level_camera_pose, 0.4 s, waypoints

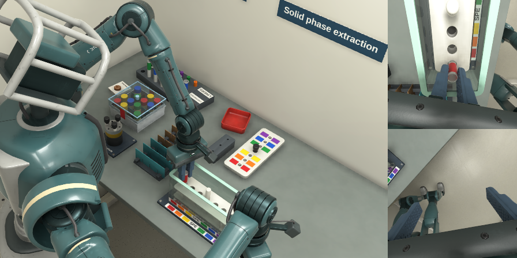R 155 912 552, 0 100 0, 32 0 -95, 110. L 34 1071 951, -1 100 -1, -81 -2 -58, 15. Base. Camera 1188, 4 68 73, 100 -6 0
R539728388500600500532500405110 L509768488499600499419498442015 B500500500

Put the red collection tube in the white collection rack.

L509768488499600499419498442010
